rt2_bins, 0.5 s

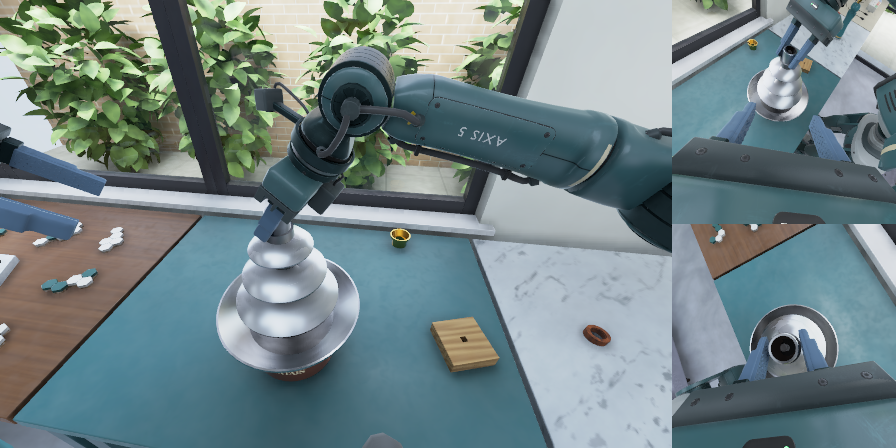R 414 143 300, 14 53 -83, 97 -25 1, 41. L 318 312 374, 36 -69 -63, -89 -46 0, 76. Base. Head 8 36. Camera 115 13 524, 80 12 -59, 14 -99 0

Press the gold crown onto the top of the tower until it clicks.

0 127 126 134 129 127 128 109 128 128 128 128 128 128 79 128 128 128 128 128
